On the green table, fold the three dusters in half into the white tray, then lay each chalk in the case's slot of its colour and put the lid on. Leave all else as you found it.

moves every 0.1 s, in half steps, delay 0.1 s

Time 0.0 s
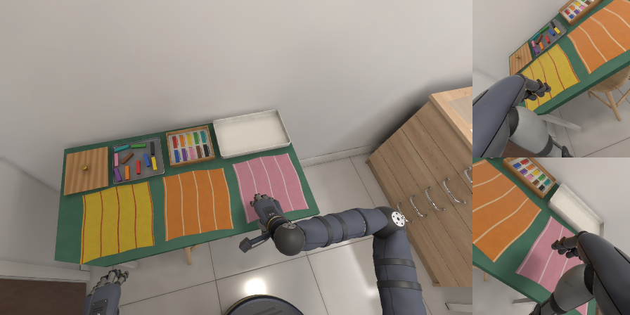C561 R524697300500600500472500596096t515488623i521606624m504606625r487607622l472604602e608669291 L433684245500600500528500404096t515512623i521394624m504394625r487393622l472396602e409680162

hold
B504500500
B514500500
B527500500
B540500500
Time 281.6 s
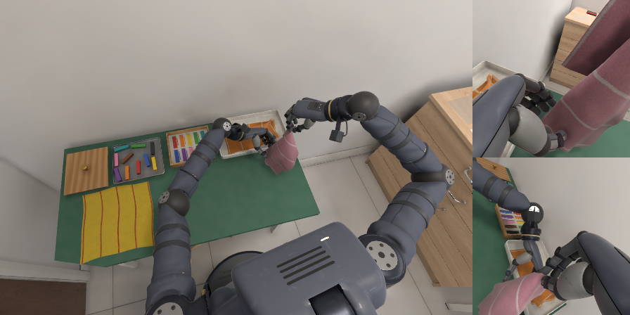C561 R549659363485599508415483550000t515539624i521554625m504555625r487549621l473551609e641653319 L539708371557567452436500423038t515480624i521427625m504427625r487426622l472424609e458681306

Lr500504500l500503500
Lt500495500i500503500m500501500
Lt500500501i500501500m500500501
Lt500494500i500503500m500501500
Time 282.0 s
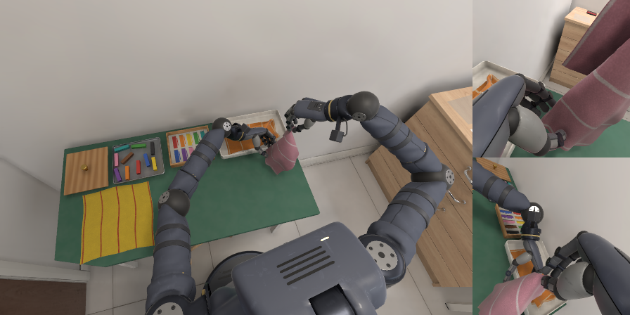C561 R549659363485599508415483550000t515539624i521554625m504555625r487549621l473551609e641653319 L539708371557567452436500423035t515478624i521428625m504427625r487429622l472426609e458681306

Lt500499500i500501500m500501500
Lt500495499i500503499m500502499r500504500l500505500
Lt500499500i500502500m500502500r500502500l500501500
Lt500499500i500501500m500501500r500504500l501504500
Lt500493499i500503500m500502500
Lt501486496i500507498m500504499l500504500
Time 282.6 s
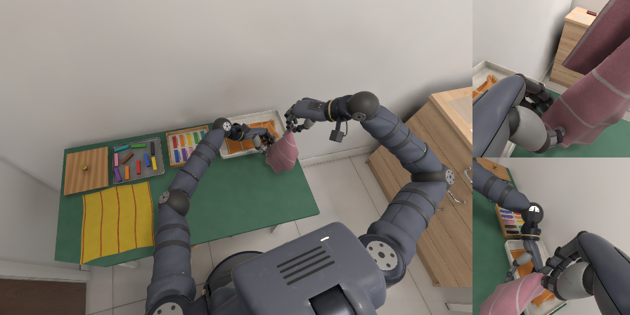C561 R549659363485599508415483550000t515539624i521554625m504555625r487549621l473551609e641653319 L539708371557567452436500423029t515474624i521431625m504429625r487432622l472429610e458681306

Lt501484496i500508498m500504499r500502500
Li500507499m500504499r500502500l500502500
Lm500503500r500503500l500502500
Lt500497500i500503500m500503500r500503500l500503500
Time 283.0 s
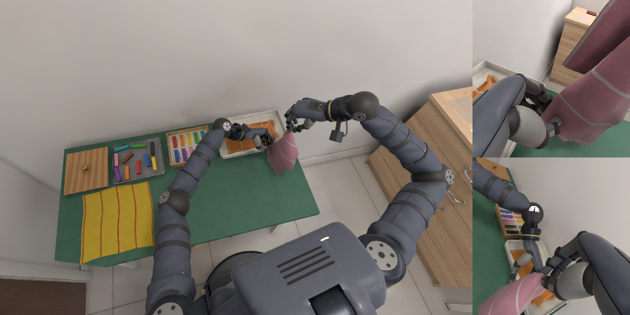C561 R549659363485599508415483550000t515539624i521554625m504555625r487549621l473551609e641653319 L539708371557567452436500423008t516459620i521439623m504433624r487435622l472433610e458681306

Lt500497500i500503500m500503500r500503500l500503500
Lt500497499i500503499m500503499r500503500l500503500
Lt500496499i500504499m500503500r500503500l500503500
Lt500496499m500503500l500503500
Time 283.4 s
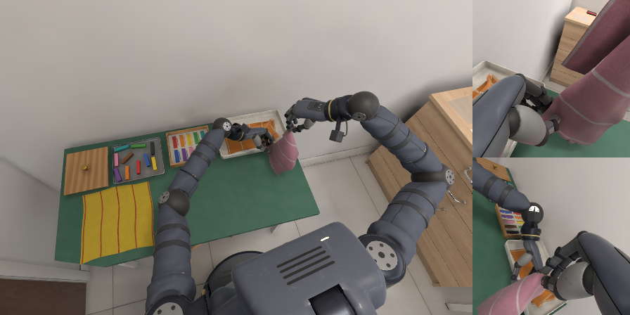C561 R549659363485599508415483550000t515539624i521554625m504555625r487549621l473551609e641653319 L539708371557567452436500423002t516456620i521442624m504437624r487439622l472437610e458681306

hold
Lt500495499i499505499m500502500r500502500l500502500
Lt500495498m500502499
Lt500494498i500506498r500502500l500502500
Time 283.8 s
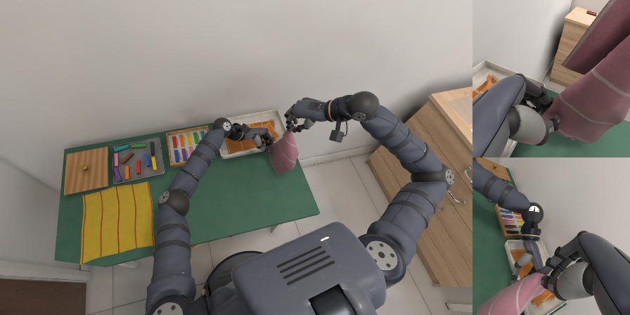C561 R549659363485599508415483550000t515539624i521554625m504555625r487549621l473551609e641653319 L539708371557567452436500423000t516456621i521442624m504440624r487441622l472440610e458681306

Li500507498m500502500r500502500
hold
hold
Lt501493498i500507498m500502500r500501500l501501500
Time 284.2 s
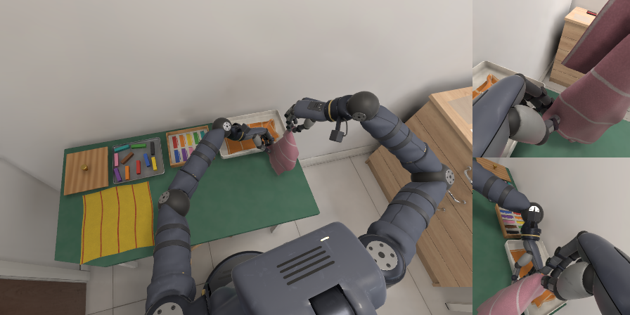C561 R549659363485599508415483550000t515539624i521554625m504555625r487549621l473551609e641653319 L539708371557567452436500423000t516456621i521442625m504441624r487444622l472442610e458681306

Lm500502499
Lt501492497i500508498m500503499r500501500l500502500
Lr500501500
Lt500492497r500501500
Lt500491497i499509497r500501500l500501500
Lm501502500
Lr500501500
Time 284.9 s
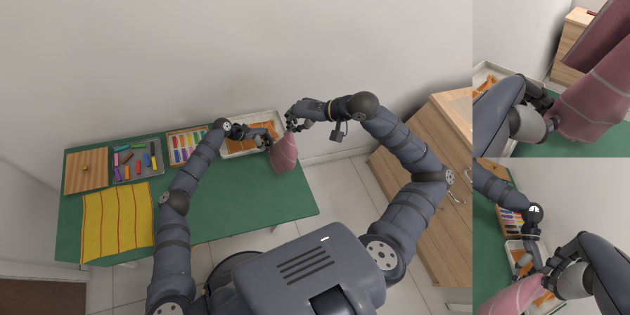C561 R549659363485599508415483550000t515540624i521554625m504555625r487549621l473551609e641653319 L539708371557567452436500423000t516456622i522443625m504443624r487446622l472444610e458681306

Rt500498500i500503500m500501501r500507500l500504500 Lm500503499r500501500l500501500
Rr500506500l500507500 Lt501492497m500502499r500502500
Ri500502500r500506500 Lt501493497i499508497
Rt500499500l500504500 Lt501495498i499507498m500501500
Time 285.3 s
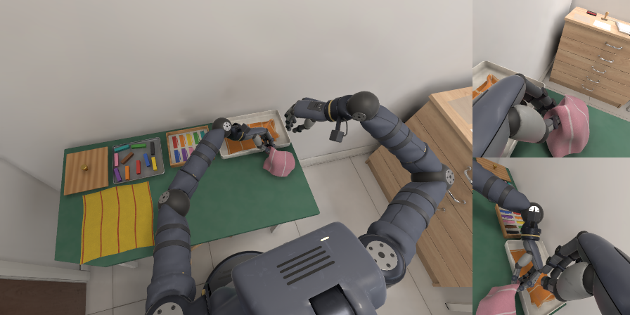C561 R549659363485599508415483550003t515538624i521556625m504556626r487555621l473556609e641653319 L539708371557567452436500423000t515456622i521443625m504444624r487447622l472445610e458681306

Rl500502500
Lt501496499
Lt501496499i500506498
Lt500497499i500505498l500501500
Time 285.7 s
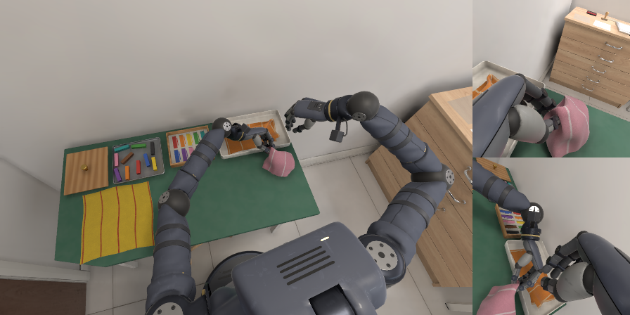C561 R549659363485599508415483550003t515538624i521556625m504556626r487556621l472559609e641653319 L539708371557567452436500423000t515457623i521443625m504444625r487448622l472446610e458681306

Lt500498500
R502500499t500499500i500501500m500501500r500501500l500501500 L499500498t501500500i499503499m500499500
R508502499499502503500 L497496497501500502500
R515502499497506503500t500497500i500503500m500502500r500503500l500502500 L494494496501498504500t500501500
R521502499494508502500i500502500l500502500 L491490493503498503500
R527504499492508503500t500496500i500504500m500504500r500504500l500504500 L489488491504498505500t501499500m500501500
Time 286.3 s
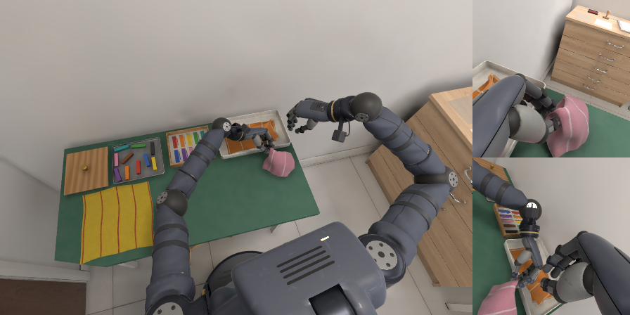C561 R552659363484598507417483553007t515536624i521558625m504558626r487558621l472560609e643653317 L538708370556568453436500423000t515458623i521444625m504443625r487448622l472446610e456681306

R534506499492512503500 L488484489504496505500t501497499i500503499
R535506498493512505500t500496500i500504500m500505500r500504500l500504500 L487482488504496505500e465488495
R537506498491512505500 L487482488505496507500i500502499
R538508500491514503500t500495500i500504500m500504500r500505500l500504500 L485480488505496507500t501499500
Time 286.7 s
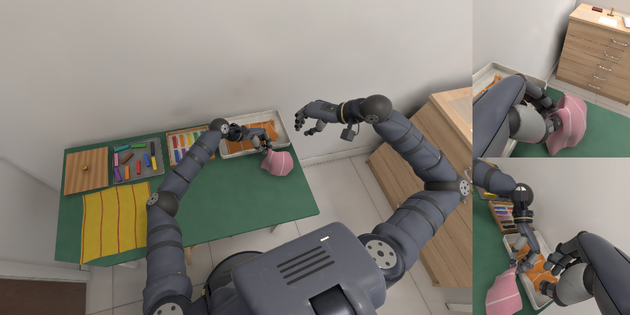C561 R559661363481598502422483560015t515532624i521562625m504563626r487563621l472565609e648653311 L535704368555572457438500421000t515458623i521445625m504444625r487448622l472446610e450680305

R538510500491514503500r500503500 L485480488505496507500
R535514498489514506500t500496500i500504500m500504500r500504500l500504500 L485480486506496506500t501498500
R528518501488512508500 L483474483509494507500i500502500
R520522502486512509500t500497500i500503500m500503500r500503500l500503500 L481470483510492511500t500499500
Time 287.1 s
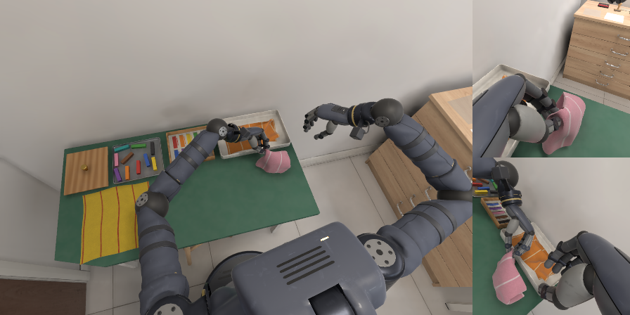C561 R567663363477597497430486570024t515527624i521566625m504567626r487567621l472569609e653651303 L532700366552577462441500419000t515458623i521445625m504444625r487448622l472446610e443677304

R515526501484510510500 L481468483512492515500i500502500
R511530502482510510500t500497500i500503500m500502500r500502500l500503500 L483468483512492515500t501500500r500501500l501501500
R508530504483510512500 L483466483512490515500
R505532502483508512500t501497500i500503500m500503500r500503500l500503500 L484466484514490516500t500501500
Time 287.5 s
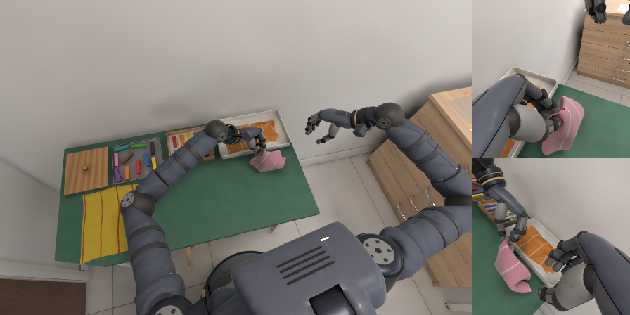C561 R570669363469594487437490577030t514524624i521570625m503569626r487570621l472572609e655650298 L527693362546585473447502415000t515459624i521445625m504444625r487449622l472447610e435671302

R505532502482508510500 L483468483514492516500i500501500
R505532502482510510500t500497500i500502500m501503499r500503500l500502500 L483468483512492515500m500500501
R505532502483510512500 L484466484512490515500
R503532503483510512500t500497500i500502500m500502500r500502500l500503500 L484466484512490515500
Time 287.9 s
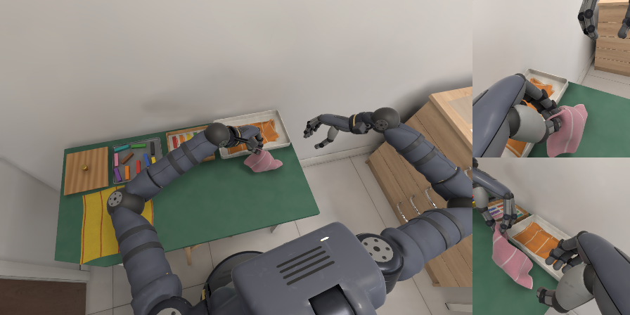C561 R570676363459588477443495582036t515521624i521572625m504573625r487573621l472575609e656651296 L523686359537592485453505412001t515460624i521445626m504444625r487449622l473447610e430664301

R501532502485510512500t500498500 L486466484513492514500
R498532501485508512500 L488466485513492514500r500501500
R494534500490506508500 L491468486511492513500e494462500
R487536498494502506500 L494472487508494512500
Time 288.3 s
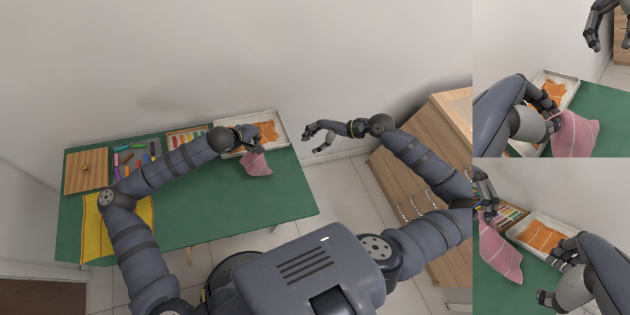C561 R570683363450581470449500586040t515519624i521574625m504574625r487575621l472577609e657651295 L520679356527596497459509409001t515460624i521445626m504444626r487449622l473447610e427657300

R482534498496502508500 L495472491506494511500
R480534498496502508500 L497472492505494509500
R480534496496502506500 L499472490508496510500
R480532498498502505500 L497472491508496510500
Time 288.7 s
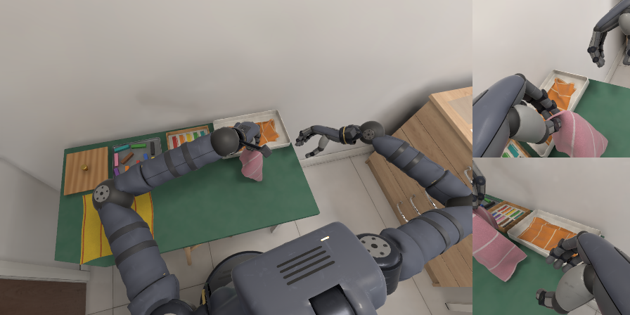C561 R566691363445577468450500586040t515519624i521574625m504574625r487575621l472577609e656652296 L519673354520598504462511408001t515460624i521445626m504444626r487450622l473447610e427650301

R480532496498502507500 L497472491507494508500
R480534496496504508500 L497472492507494508500
R480532498496504506500 L497472492508494510500
R482530498498502505500 L499472492508494510500
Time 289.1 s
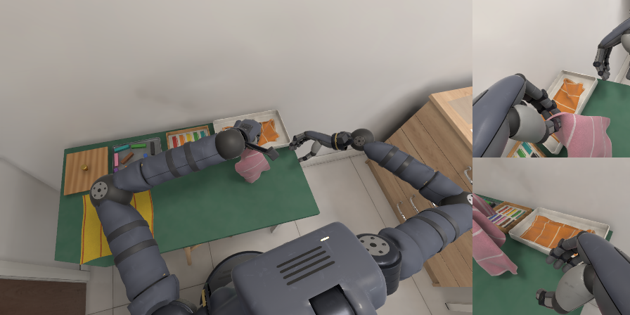C561 R561698362441574467452500588040t515519624i521574625m504574625r487575621l472577609e655655297 L518667353512599510465514407001t515460624i521445626m504444626r487450622l473447610e428644301

R484526497498502505500 L499478492506496506500
R487522498 L498482494506498504500
R489516500499500503500 L497486497504498505500
R494510500499500503500 L499490496501498504500
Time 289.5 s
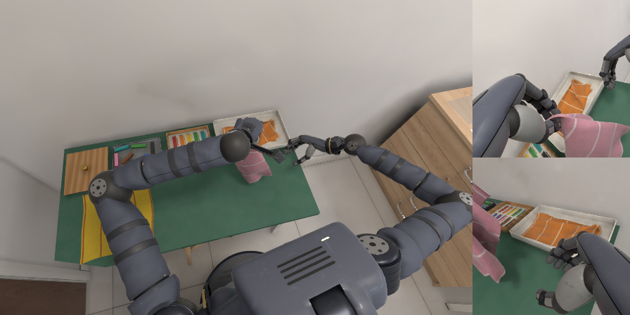C561 R558704362438571467452500588040t515519624i521574625m504574625r487575621l472577609e654658299 L517662352507599516467517407001t515460624i521445626m504444626r487450622l473447610e429639302

hold
hold
L500500500
hold
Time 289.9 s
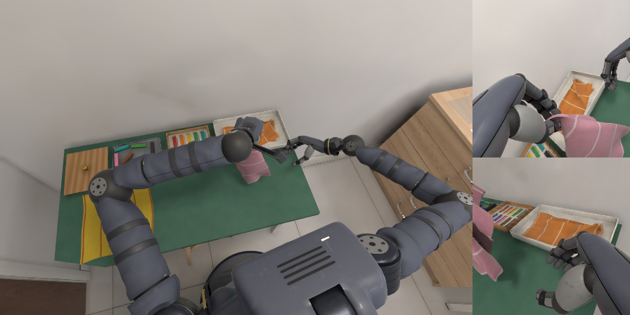C561 R557704362437570466453500588040t515519624i521574625m504574625r487575621l472577609e654659300 L517661351506599516468517407001t515460624i521445626m504444626r487450622l473447610e430638302

R500500500
hold
hold
hold
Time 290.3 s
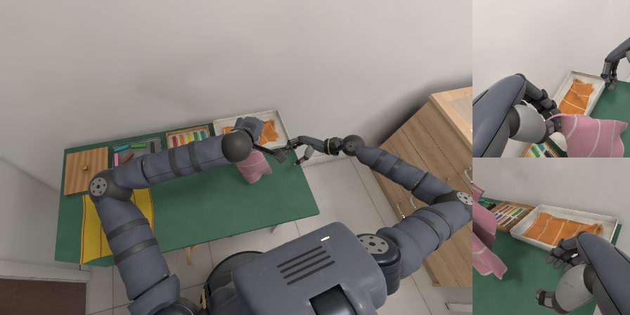C561 R557704362438570466453500588040t515519624i521574625m504574625r487575621l472577609e654659300 L517661351506599516468517407001t515460624i521445626m504444626r487450622l473447610e430638302

hold
hold
hold
hold
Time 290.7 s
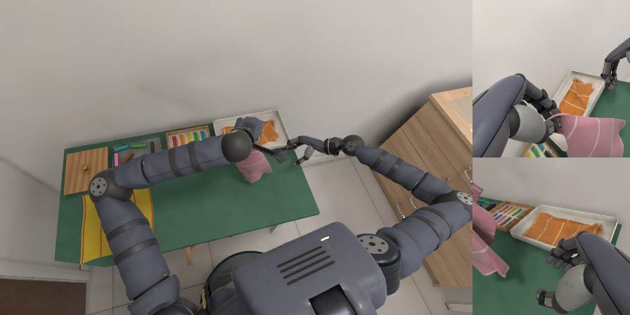C561 R557704362438570466453500588040t515519624i521574625m504574625r487575621l472577609e654659300 L517661351506599516468517407001t515460624i521445626m504444626r487450622l473447610e430638302

hold
hold
hold
hold
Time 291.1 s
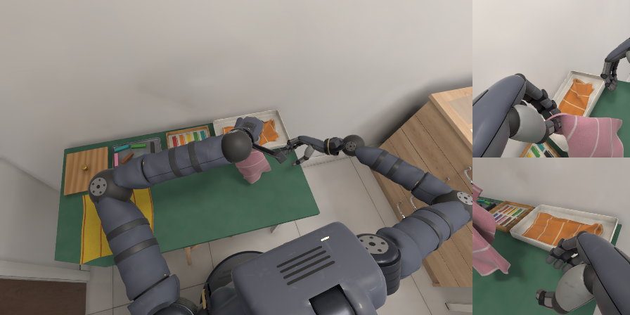C561 R557704362438570466453500588040t515519624i521574625m504574625r487575621l472577609e654659300 L517661351506599516468517407001t515460624i521445626m504444626r487450622l473447610e430638302

hold
hold
hold
hold
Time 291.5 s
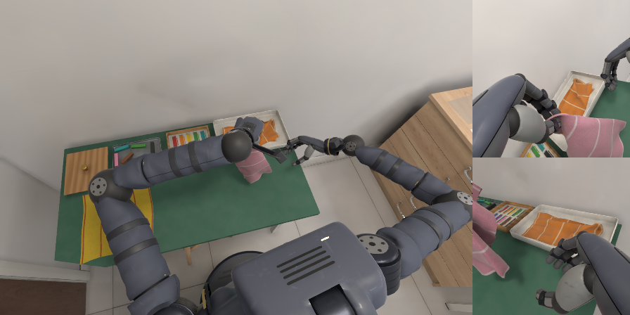C561 R557704362438570466453500588040t515519624i521574625m504574625r487575621l472577609e654659300 L517661351506599516468517407001t515460624i521445626m504444626r487450622l473447610e430638302

hold
hold
hold
hold
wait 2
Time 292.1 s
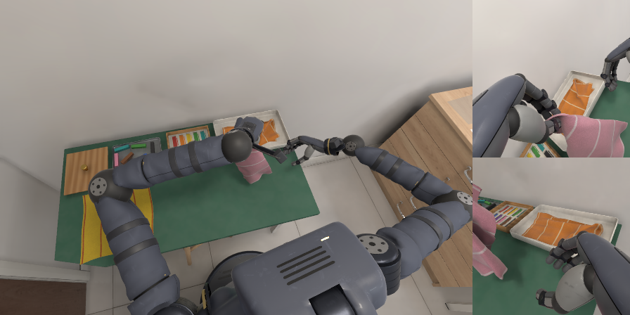C561 R557704362438570466453500588040t515519624i521574625m504574625r487575621l472577609e654659300 L517661351506599516468517407001t515460624i521445626m504444626r487450622l473447610e430638302

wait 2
R494500496
R489500491499502503500
R483500489
R480500486499502503500
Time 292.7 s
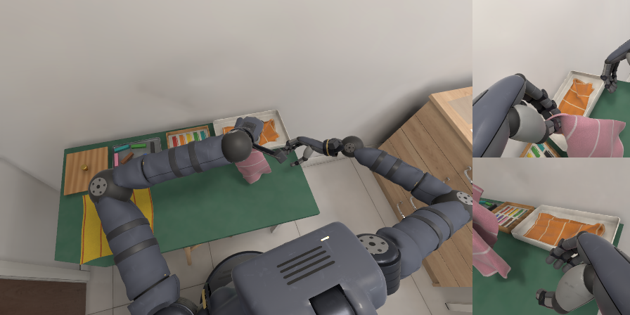C561 R556705361437570467453500588040t515519624i521574625m504574625r487575621l472577609e654659300 L517661351506599516468517407001t515460624i521445626m504444626r487450622l473447610e430638302

R474502481498502505500
R469502479498502505500
R467502480498502505500
R467500480498502505500
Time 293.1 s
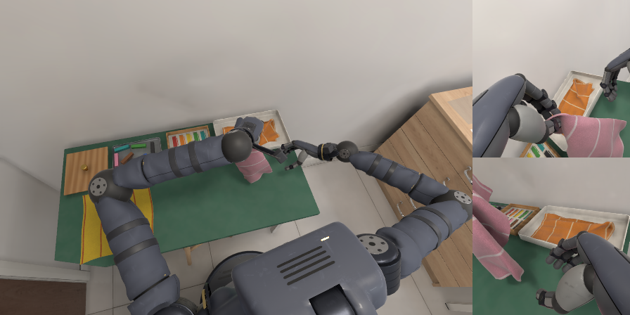C561 R550705357434567467455500589040t515519624i521574625m504574625r487575621l472577609e653660300 L517661351506599516468517407001t515460624i521445626m504444626r487450622l473447610e430638302

R469502479498502505500
R468500481498502505500l500499500
R467500484
R464500487t500501500
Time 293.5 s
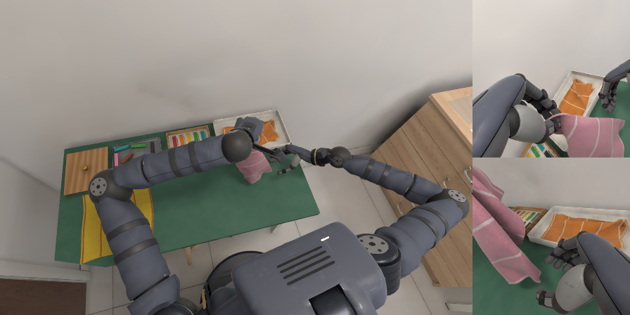C561 R542705353431564466456500590040t515519624i521574625m504574625r487575621l472577609e652662302 L517661351506599516468517407001t515460624i521445626m504444626r487450622l473447610e430638302

R464500489e486506522
R466498488
R471498491
R476500491r500499500
